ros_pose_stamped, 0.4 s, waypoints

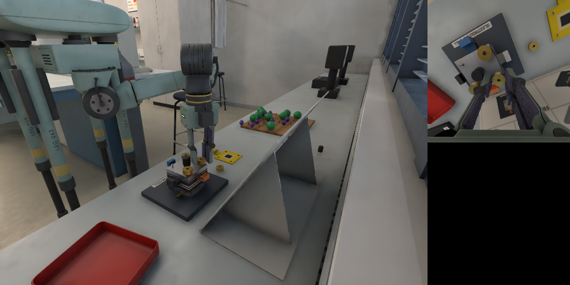R 635 26 112, 0 -1 -100, 45 89 -1, 26. Base. Camera 953 -372 386, -52 75 -42, 82 57 -1
pose: {position: {x: 0.6346, y: 0.0256, z: 0.1116}, orientation: {x: -0.231, y: -0.973, z: 0.003, w: 0.000}}
gripper: {position: 0.0261}
base: {forward: 0.0000, left: 0.0000, turn_left: 0.000}

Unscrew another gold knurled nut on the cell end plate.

pose: {position: {x: 0.6346, y: 0.0255, z: 0.1126}, orientation: {x: 0.207, y: -0.978, z: 0.000, w: 0.003}}
gripper: {position: 0.0214}
base: {forward: -0.0002, left: -0.0002, turn_left: 0.000}
